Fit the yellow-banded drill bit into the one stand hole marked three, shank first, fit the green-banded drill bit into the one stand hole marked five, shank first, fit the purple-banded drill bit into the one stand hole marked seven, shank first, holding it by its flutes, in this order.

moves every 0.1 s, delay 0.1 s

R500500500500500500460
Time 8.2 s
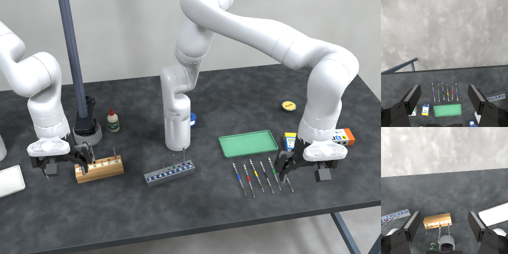C543 R421699413500600500401500489085e361590455 L572689403500600500401500489086e512595452

R503500502500506500460 L499500502
R507501506500517500460e508501507 L498500506
R510502509500523500460e511502510 L496500508
R511502509500524500468 L495500510
R512501509500524500500 L494500513
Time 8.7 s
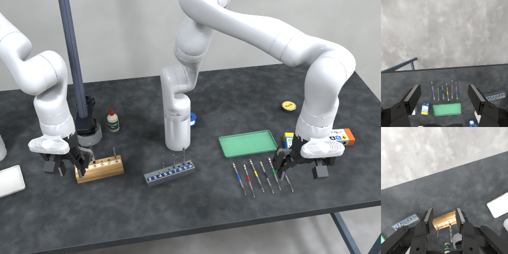C543 R425700416500600500401500515035e364590457 L570689406500600500401500489086e511593454

R513501510500524500500 L495499514
R513502510500524500500 L494499514
R512502509500524500500 L493500516
R512502509500523500500 L493500518
R513501510500523500500 L492500518
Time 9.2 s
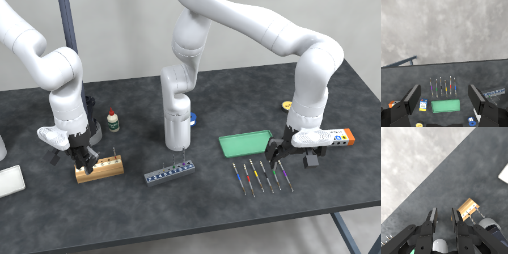C543 R431701421500600500418500558028e370592460 L567689414500600500401500489086e507590460

R513502510500524500500 L492500518
R512502509499524500500 L492500519
R512503510500524500500e511503512 L492499520
R513502511500525499500 L492499520
R513502510500525500500 L492500519
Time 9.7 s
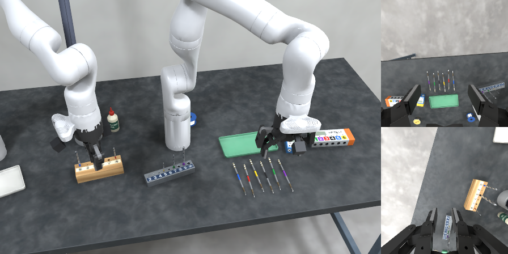C543 R439702427500600500458500591028e377594466 L562689426500600500401500489086e502585471

R513502509500524500500 L492500518
R512503510500524500500 L492500518
R513502510500524500500 L493500519
R512503510500524500500 L493500517
R512504510500525500500 L493499516
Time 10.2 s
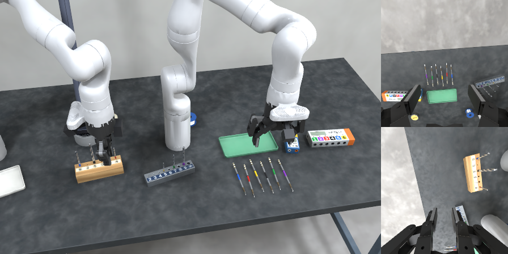C543 R445703432500600500498500600028e381596470 L558689435500600500401500489085e499583479

R513502509499525500500 L493499515
R513503510499524500500e512506513 L493500515
R512504510500524500500e512507513 L494500514
R513503510500525500500 L496500513
R513503510500525499500 L496500511
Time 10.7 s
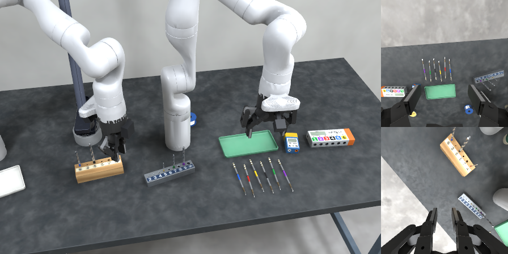C543 R452705438500600500545500589028e388600476 L554689443500600500401500489086e497581487

R512504510500525500500 L495500510
R513504510500525500500 L496500508
R513504510500525500500 L497500507
R513504510500525500500 L497500507
R512504509500525500500 L498500506
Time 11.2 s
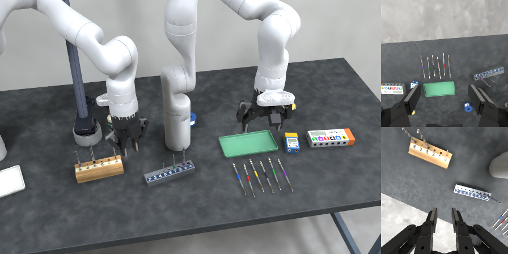C543 R459707443500600500582500558028e394604481 L552689447500600500401500489086e495581493

R512505510500525500500e512510513 L498500504
R512505510500524500500 L499500503
R512505510500524500500 L499500503
R512505509500525500500 L499500503
R512506509500524500500
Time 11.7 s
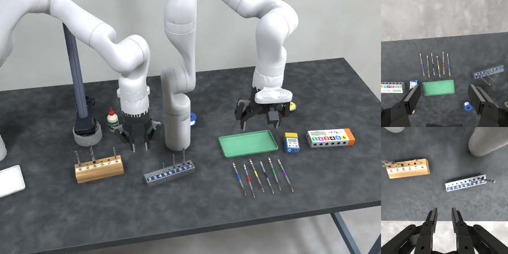C543 R466709449500600500599500514028e400610487 L551689450500600500401500489086e494580495

R512506509500524500500
R512506510500525500500e514517517 L500500500
R512507509500526500500e518524525
R513509511500527500500e519528526
R513510510500529500500e519531525
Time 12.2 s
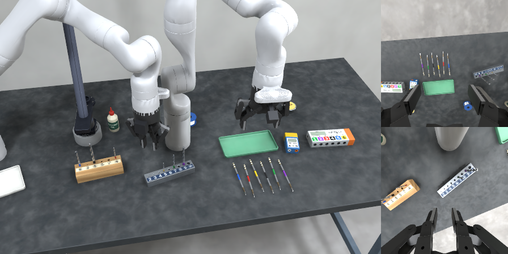C543 R472713454500600500594500465028e407618495 L551689450500600500401500489086e494580496

R512511510500529500500e519533523
R510512507500528500500e517534519
R510512507500528500500e516533516
R508513506500527500500e513529512
R506514506501524500500e508520508
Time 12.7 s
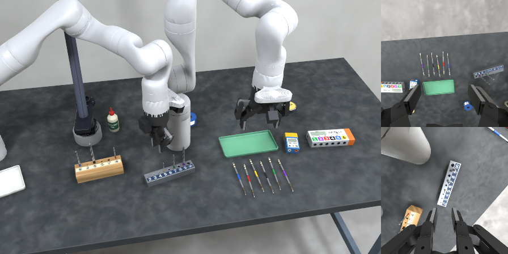C543 R478719459500600499562500421028e416636507 L551689450500600500401500489086e494580496

R504512502500519499500e504510503
R502509501500511500500e501503500
R501506501500505500500e500499499
hold
R500500500
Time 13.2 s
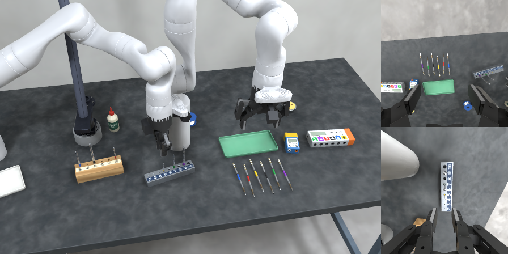C543 R480724460500600500540500408028e419642509 L551689450500600500401500489086e494580496

hold
hold
R500512500
R501524500
R501534501
R501533500e506518504
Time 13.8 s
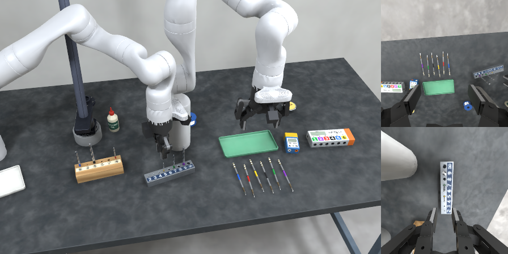C543 R480729460500600500540500408028e419644510 L551689450500600500401500489086e494580496

R500530500e506517504
R500522500e504512503
R501512501
R500507500
hold
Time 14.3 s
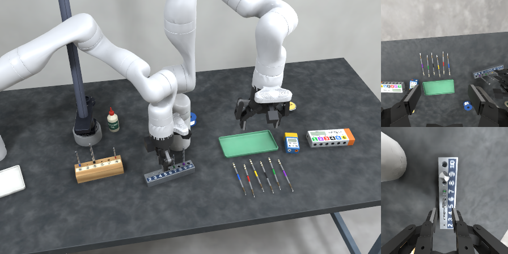C543 R480743460500600500540500408028e422651511 L551689450500600500401500489086e494580496

R500500500
R500500500500500500472
hold
R500500500
hold
hold
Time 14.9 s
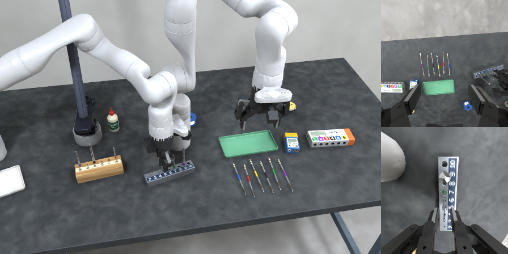C543 R480743460500600500540500408015e422651511 L551689450500600500401500489086e494580496

hold
hold
hold
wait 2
R500496500
R500493500
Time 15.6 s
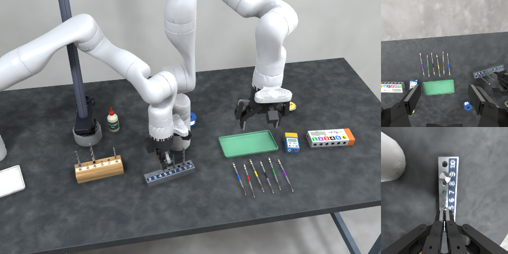C543 R480743460500600500540500408002e422651512 L551689450500600500401500489086e494580496

R500489500
R500488500
R500488499
R500492499
R500496500
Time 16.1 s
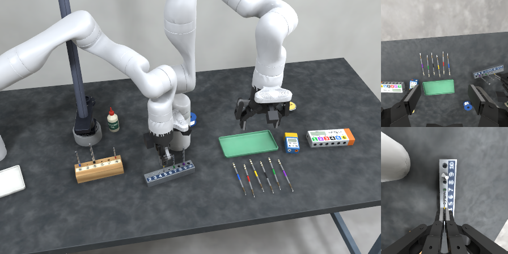C543 R480738460500600499540500408002e421648511 L551689450500600500401500489086e494580496

hold
hold
hold
R496500499
R491500497
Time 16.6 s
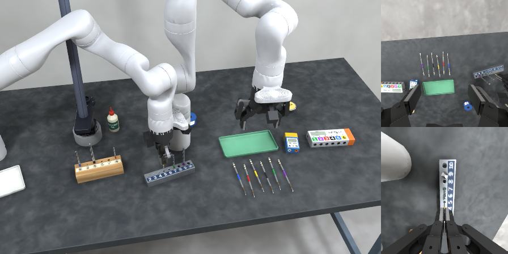C543 R480737460500600500540500409002e421648511 L551689450500600500401500489086e494580496

R488500495
R486501494
R487501494e498498504
R489501495e499499503
R493502497e500500501
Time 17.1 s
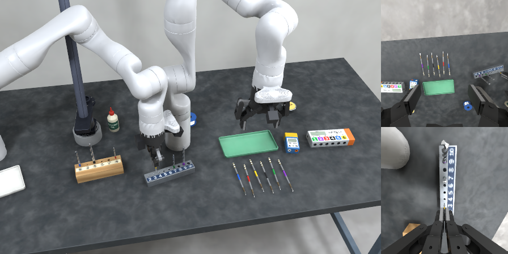C543 R473737457500600500540500409002e419645513 L551689450500600500401500489086e494580496

R497503499e500501500
R499503500e501502500
R500504500
R500504500
R500504500
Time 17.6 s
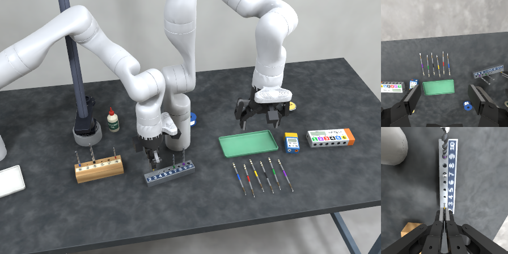C543 R472739457500600500540500408002e419646513 L551689450500600500401500489086e494580496

R500504500
hold
R500500500501500500500
hold
hold
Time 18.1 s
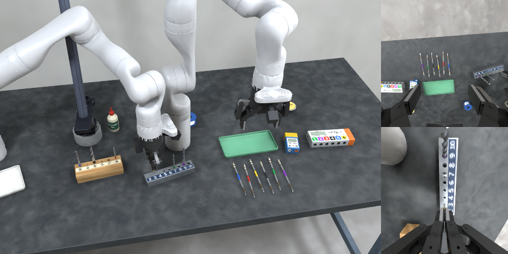C543 R472740456500600500540500408002e419646513 L551689450500600500401500489086e494580496

R500503500
R500506500
R500508500
R500507500
R500507500
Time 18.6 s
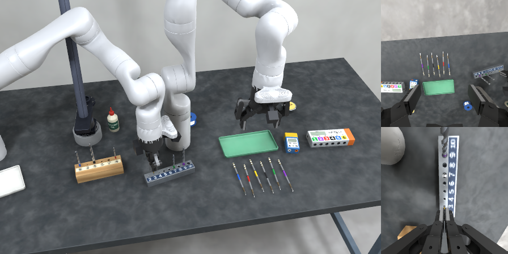C543 R472742456500600500540500409002e420647513 L551689450500600500401500489086e494580496

R500506500
R500503500
hold
hold
R500501500500500500511
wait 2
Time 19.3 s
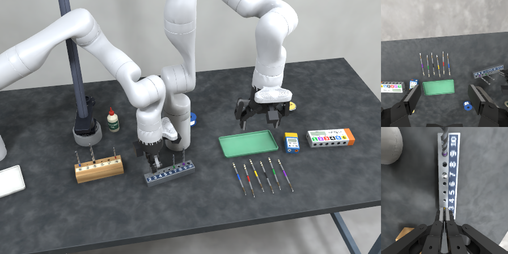C543 R472743456500600500540500408002e420648513 L551689450500600500401500489086e494580496

hold
hold
R500499500
R505498502500500500511
R513497506
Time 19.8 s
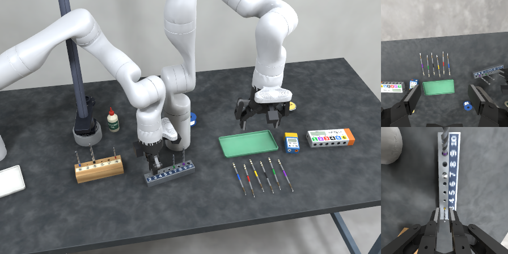C543 R472744457500600500540500408021e420648513 L551689450500600500401500489086e494580496

R521496509
R527495511e506511494
R528494511
R524496511
R517497507
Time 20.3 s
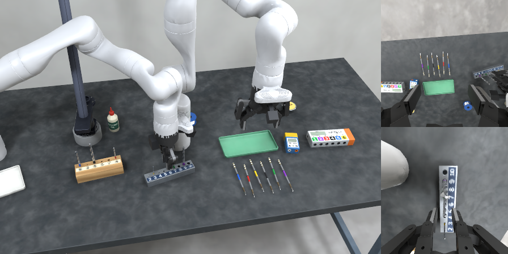C543 R486741463499600500540500408028e423653508 L551689450500600500401500489086e494580496

R509499504500500499500
R504499502
hold
hold
hold
R500500500500500500472
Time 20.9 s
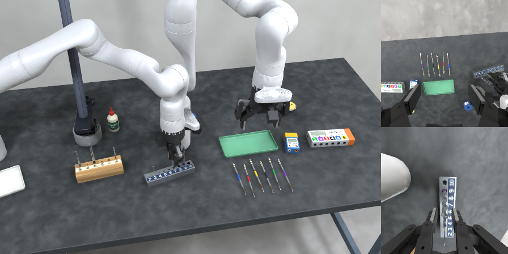C543 R489740464500600500540500408028e424653507 L551689450500600500401500489086e494580496

hold
hold
hold
hold
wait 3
R500497500
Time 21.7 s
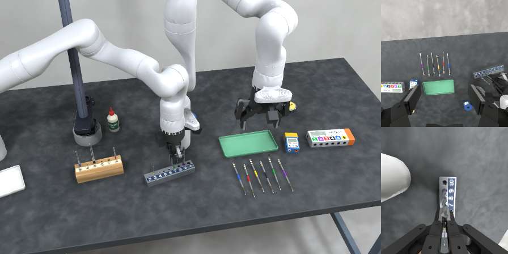C543 R489740464500600500540500408004e424653508 L551689450500600500401500489086e494580496

R500493500
R501488500
R500487500
R500489499
R500491499
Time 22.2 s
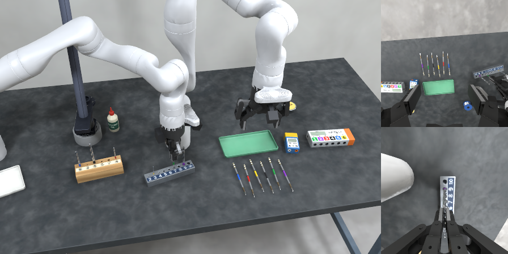C543 R489736464500600500540500408004e423651507 L551689450500600500401500489086e494580496

R500495500
hold
hold
R500501500
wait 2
R496500498
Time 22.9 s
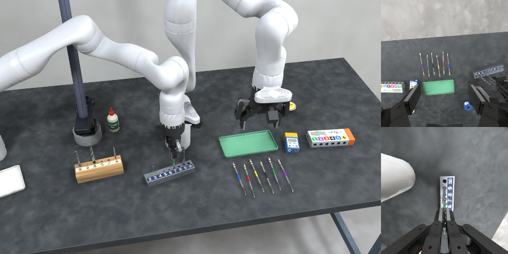C543 R489734464500600500540500408004e423650506 L551689450500600500401500489086e494580496

R491500496
R488500495e497496508
R486500495e496497509
R487501495
R490501495
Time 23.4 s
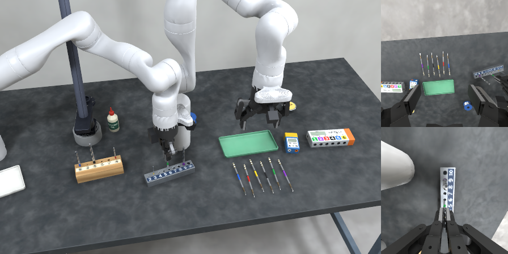C543 R483734461500600500540500409004e421648509 L551689450500600500401500489086e494580496

R493502497
R497503500
R499503500
R499504500
R500504500
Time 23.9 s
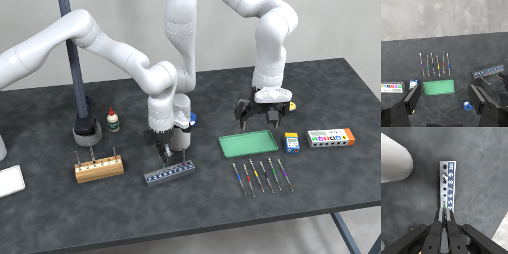C543 R481735460500600500540500408004e421647511 L551689450500600500401500489086e494580496

R500504500
hold
hold
hold
R500503500
R500507500
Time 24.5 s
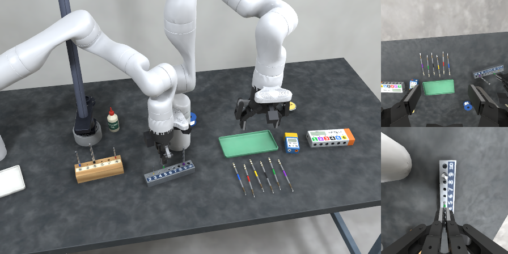C543 R481737460500600500540500408004e421648511 L551689450500600500401500489086e494580496

R500509500
R500507500
R500505500
R500504500
R500502500
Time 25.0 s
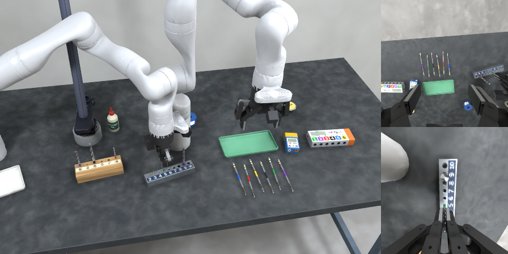C543 R481740460500600500540500408004e421649511 L551689450500600500401500489086e494580496

hold
hold
R500502500500500500511
hold
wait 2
R505498502500500500511
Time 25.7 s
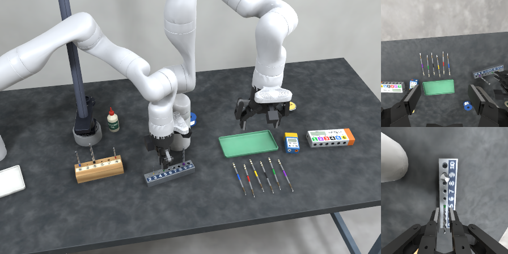C543 R481741460500600500540500408017e422650511 L551689450500600500401500489086e494580496

R512497506
R520497509
R527496511
R528495511
R524496511e507513486
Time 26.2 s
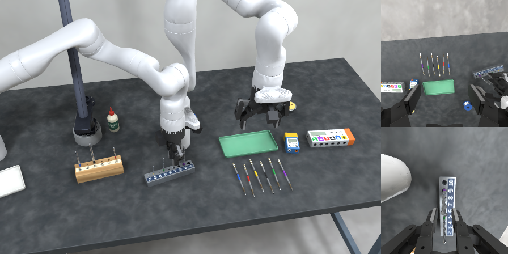C543 R492738465500600500540500408028e424654505 L551689450500600500401500489086e494580496

R516498507
R510498503
R505499501
hold
hold
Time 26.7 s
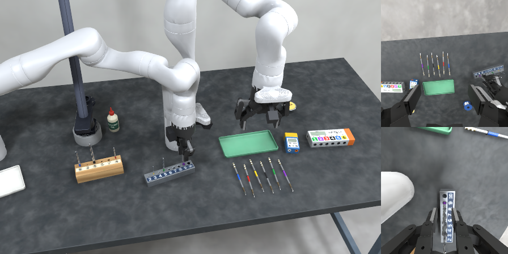C543 R497738467499600500540500408028e426657501 L551689450500600500401500489086e494580496

hold
hold
R500500500500500500472
hold
hold
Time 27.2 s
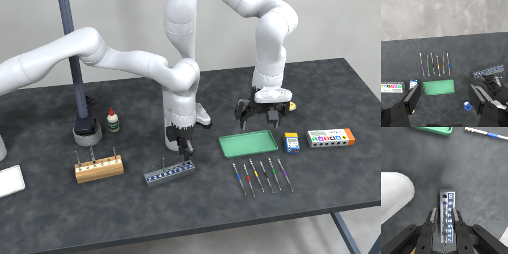C543 R497738468500600500540500408021e426657501 L551689450500600500401500489086e494580496

hold
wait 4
R500497500
R500493500
R501488500
R500487500
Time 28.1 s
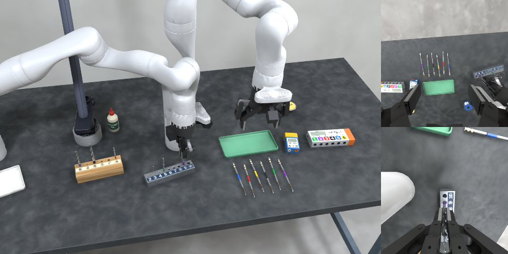C543 R497736467500600500540500408006e426655501 L551689450500600500401500489086e494580496

R499489500
R500492500
R501495500
hold
R500500500
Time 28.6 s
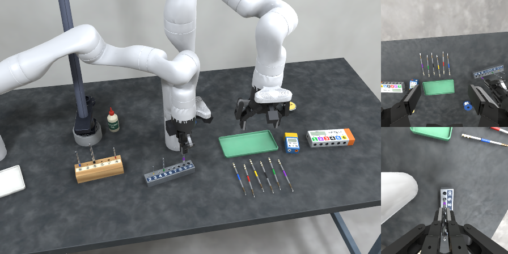C543 R497731467500600500540500408006e426654500 L551689450500600500401500489086e494580496

hold
R499500500
R496500498
R492500497
R487500495
R485501494
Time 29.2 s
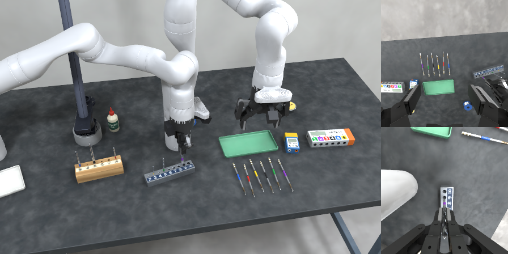C543 R495731467500600500540500408006e425652501 L551689450500600500401500489086e494580496

R487500494
R490500496
R493502498
R496503499
R499503499
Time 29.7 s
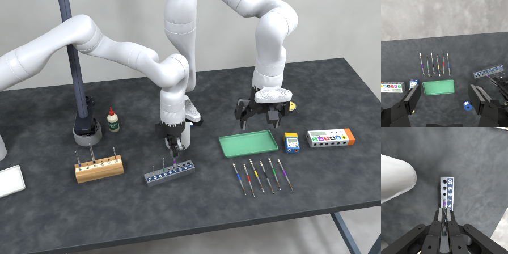C543 R489732464500600500540500408006e423649506 L551689450500600500401500489086e494580496

R500504499
R500504500e501505502
R500504500
hold
hold
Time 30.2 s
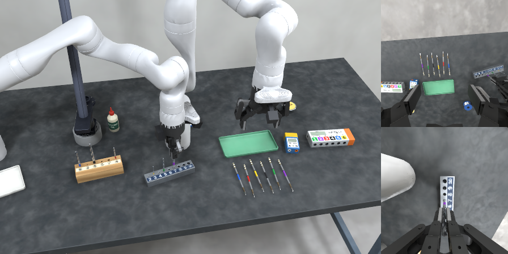C543 R489734464500600500540500408006e423650506 L551689450500600500401500489086e494580496

hold
R500503500
R500506500
R500508500
R500507500
